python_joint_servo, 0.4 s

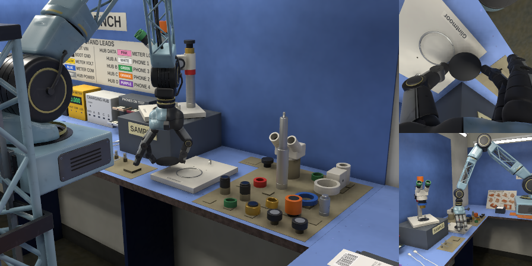R joints 2 43 14 116 -21 23 -98, 628 107 67, 0 2 -100, -59 81 2, 72, tips 0 -50 176, 30 99 175, 0 46 178, -30 99 175. Torso joints 625. Base. Camera -526 -855 599, 78 56 -29, 58 -82 -2
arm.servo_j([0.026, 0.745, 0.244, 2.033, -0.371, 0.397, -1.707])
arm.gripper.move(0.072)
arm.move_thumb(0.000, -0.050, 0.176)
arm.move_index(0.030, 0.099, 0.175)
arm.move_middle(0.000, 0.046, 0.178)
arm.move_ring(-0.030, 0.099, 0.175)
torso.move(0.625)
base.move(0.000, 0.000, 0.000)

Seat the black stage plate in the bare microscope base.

arm.servo_j([0.155, 0.757, 0.259, 2.017, -0.398, 0.410, -1.801])
arm.gripper.move(0.058)
arm.move_thumb(0.000, -0.038, 0.174)
arm.move_middle(0.000, 0.026, 0.175)
